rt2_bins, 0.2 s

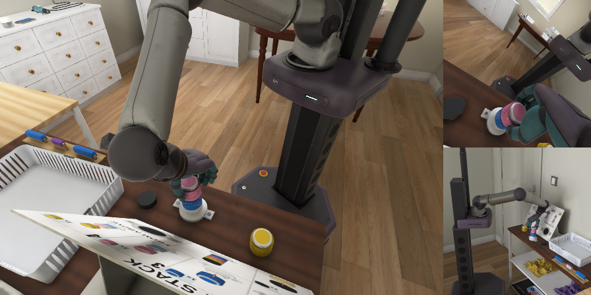R 509 29 97, 0 0 -100, -92 -38 0, 45, tips 15 15 124, 21 76 125, 4 75 125, -12 70 122, -28 74 110. Base. Camera 671 338 525, -48 -57 -67, -76 65 -1

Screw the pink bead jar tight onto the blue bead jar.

0 128 128 128 128 128 87 179 128 136 127 128 124 128 128 125 127 128 128 128 128 128 128 128 128 128
